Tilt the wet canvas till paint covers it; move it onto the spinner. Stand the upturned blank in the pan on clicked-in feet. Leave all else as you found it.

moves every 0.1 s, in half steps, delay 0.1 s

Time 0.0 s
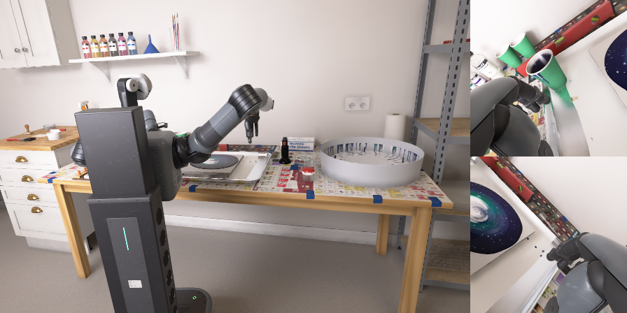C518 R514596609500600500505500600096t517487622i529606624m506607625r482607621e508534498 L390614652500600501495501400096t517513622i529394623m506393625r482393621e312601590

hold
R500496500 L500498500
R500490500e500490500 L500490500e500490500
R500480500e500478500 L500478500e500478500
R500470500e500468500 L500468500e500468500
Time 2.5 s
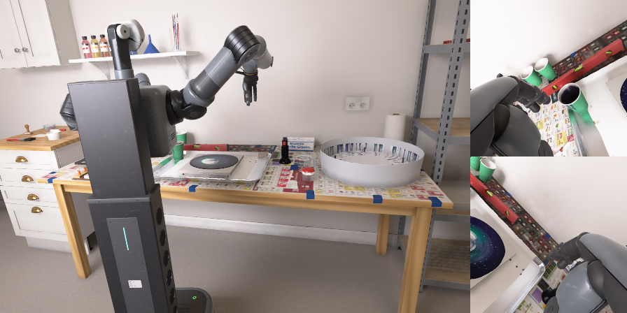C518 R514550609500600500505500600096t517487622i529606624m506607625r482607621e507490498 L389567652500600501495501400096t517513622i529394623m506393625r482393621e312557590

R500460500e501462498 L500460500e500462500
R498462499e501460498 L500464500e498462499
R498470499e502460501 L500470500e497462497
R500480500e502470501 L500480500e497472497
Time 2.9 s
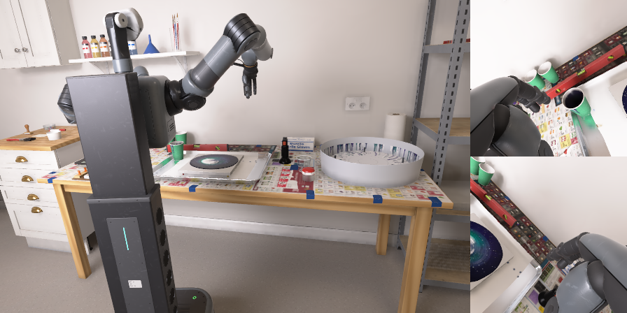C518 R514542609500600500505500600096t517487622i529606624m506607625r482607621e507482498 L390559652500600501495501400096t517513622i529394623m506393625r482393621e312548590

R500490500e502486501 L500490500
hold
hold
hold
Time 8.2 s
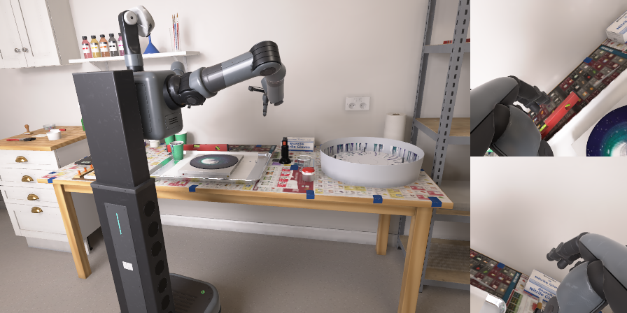C518 R538566629493590543532461586096t517487622i529606623m506607625r482607621e527504503 L440557669501600501461501408096t517513622i529394623m506393625r482393621e346544638

R455612551478512498500e528576575
R443582559482508500500e519578578
R434564555482504503500e511574571 Le500500500
R431554546479500506500e502566567
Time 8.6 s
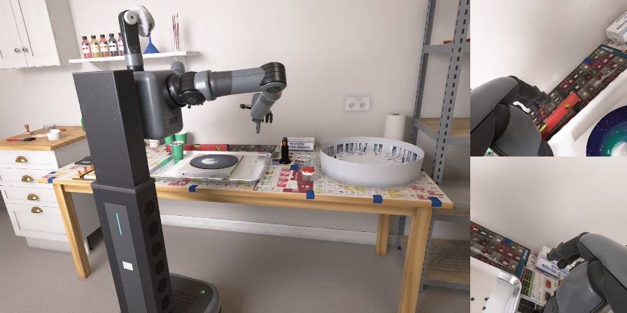C518 R529590640496595531540473588096t517487622i529606623m506607625r482607621e533520520 L440557669501600501461501408096t517513622i529394623m506393625r482393621e346544638

R427552535478498508500e496562561
R426548524478496508500e492552553
R432540514481494508500e490544544
R441530508484494507500e490536534
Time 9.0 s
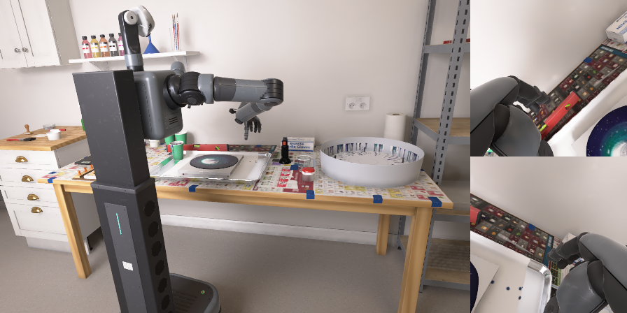C518 R514602648491599515540490591096t517487622i529606623m506607625r482607621e533534533 L440557669501600501461501408096t517513622i529394623m506393625r482393621e346544638

R453522503488494505500e491526526
R470512501492496504500e494514516
R486506501e496508507
hold
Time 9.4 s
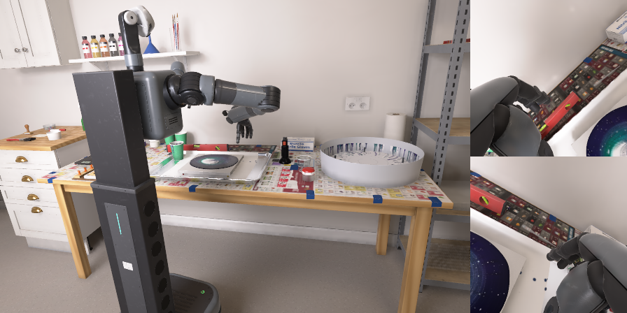C518 R503607648486599504536501593096t517487622i529606623m506607625r482607621e531540539 L440557669501600501461501408096t517513622i529394623m506393625r482393621e346544638

hold
R501500498
hold
R500504500 L497506500
R498512499498500499500 L492516501498498499500
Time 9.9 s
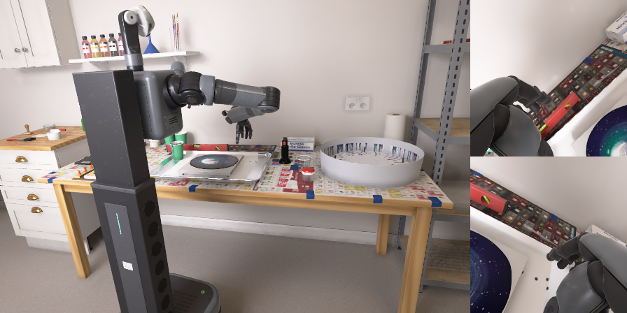C518 R503608648486599504536501593096t517487622i529606623m506607625r482607621e530540539 L440557669501600501461501408096t517513622i529394623m506393625r482393621e346544638

R498526499 L483534502500494497500
R500540500 L473552504498492496500
R500554500500498500500 L462574505497490495500
R500566500 L455592507498488493500
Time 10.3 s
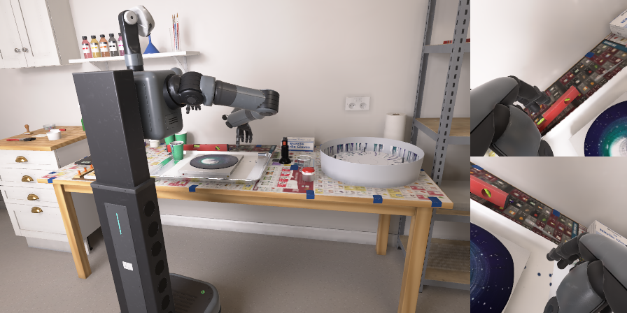C518 R503615648487599503536502593096t517487622i529606623m506607625r482607621e530543540 L436566669503600500465501406096t517513622i529394623m506393625r482393621e341548636

R501570498 L447606508496486492500
R501564498 L445612507496486492500
R500548500 L448610506496486492500e446530455
R498534499 L454612506495486493500e455526457
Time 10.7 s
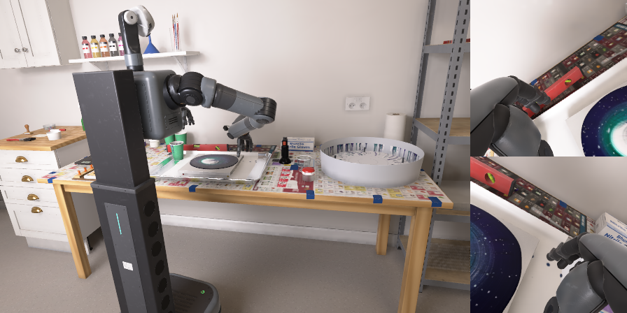C518 R503629648487599503535502594096t517487622i529606623m506607625r482607621e527551541 L425590671509600498475500403096t517513622i529394623m506393625r482393621e329557626

R500518500 L462606505497488495500e468528460
R500508500 L469602503498492496500e480530465
L480598502500494497500e490532471
L490590500e502530476
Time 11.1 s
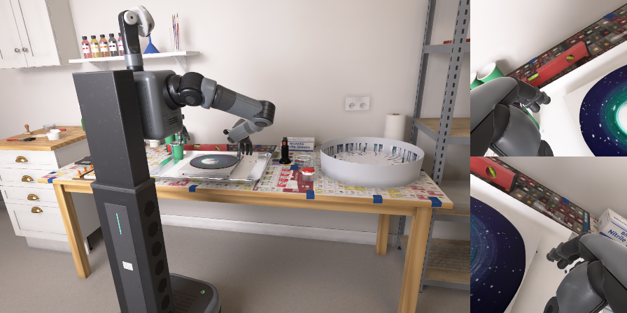C518 R502633648487599503535502594096t517487622i529606623m506607625r482607621e525554542 L417613672513599496482498402096t517513622i529394623m506393625r482393621e321563618

L496578499e508526481
L500564500e509522486
L501550498
L500532500
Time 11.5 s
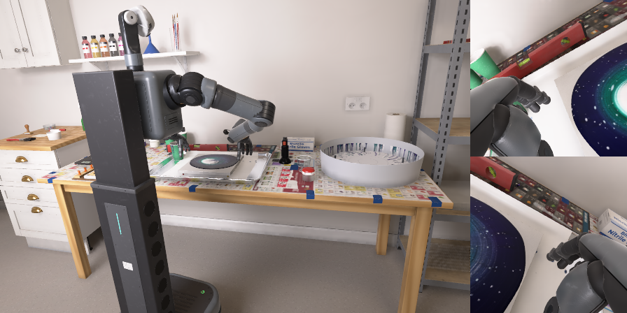C518 R503633648487599503535502594096t517487622i529606623m506607625r482607621e525554542 L416629672513599496483498401096t517513622i529394623m506393625r482393621e322569614

L500518500
hold
hold
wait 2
R495514496 L500512497
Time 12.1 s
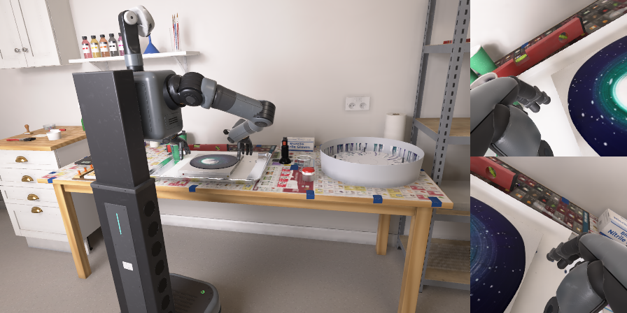C518 R503632648487599503535502594096t517487622i529606623m506607625r482607621e525554542 L416632672513599496483499401096t517513622i529394623m506393625r482393621e323571613

R492530494 L501526496
R488544493500502500500e489522504 L501538496
R485546496 L504542495
R486542499 L509538495
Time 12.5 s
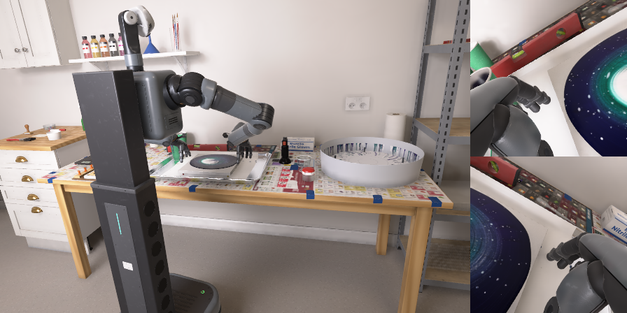C518 R501638647487599503536502593096t517487622i529606623m506607625r482607621e524557542 L416637671513599496483499401096t517513622i529394623m506393625r482393621e325573612

R485528503 L514528496
R479514506 L519514492
R476504507 L525504492
R471500507 L528498492
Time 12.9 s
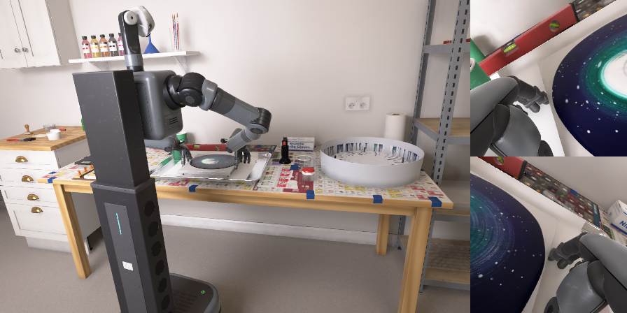C518 R498645647487599503536502593096t515487622i529606623m506607625r482607621e521562543 L419644670512599497483499401096t515513622i529394623m506393625r482393621e328576610

R468500507t503500500 L530498489
R468500507t505500500 L530498489t505500500
Rt507500500 Lt507500501
Rt508499501 Lt509501501
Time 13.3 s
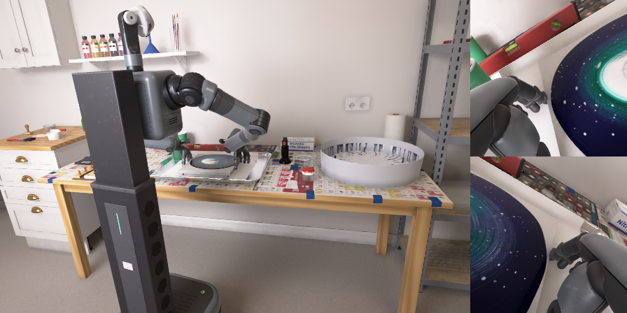C518 R498645648489599503539501592096t512488621i529606623m506607625r482607621e520563543 L419644670511599497486499401096t511512621i529394623m506393625r482393621e330577610

Rt509499501 Lt510501501
R470500509t510499501 Lt511501501
Rt511499500 Lt512501501
Rt512499500 Lt513501501
